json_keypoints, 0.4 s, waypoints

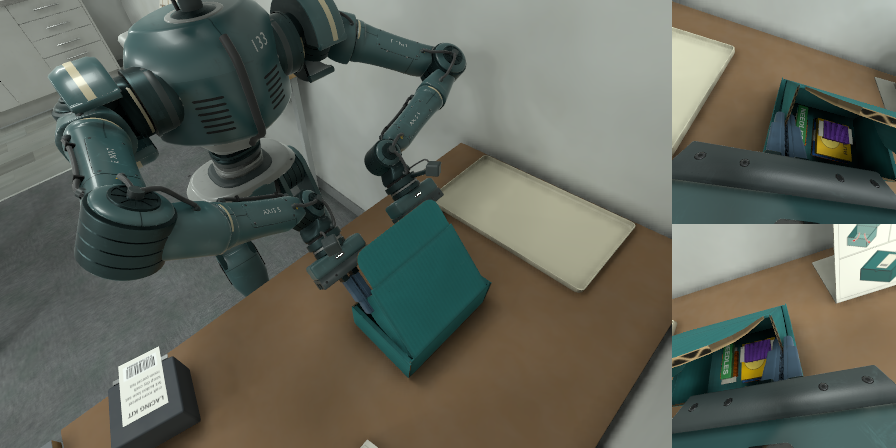R 475 -33 899, 79 -1 -61, -3 -100 -3, 2. L 473 174 898, 80 0 -61, 3 -100 4, 2. Base. Camera 703 -227 1459, -56 37 -74, 64 76 -11
{"right": {"points": [379.6, -32.0, 972.6, 475.0, -21.7, 899.7, 474.3, -44.0, 899.1]}, "left": {"points": [377.0, 173.9, 971.0, 472.8, 162.7, 898.8, 472.2, 184.7, 898.0]}, "base": [0.0, 0.0, 0.000]}

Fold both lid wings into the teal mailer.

{"right": {"points": [380.3, -33.1, 971.6, 476.2, -24.6, 899.3, 475.4, -44.6, 898.7]}, "left": {"points": [378.3, 176.1, 971.1, 474.3, 156.7, 898.9, 472.9, 196.7, 897.5]}, "base": [-0.2, 0.0, 0.000]}
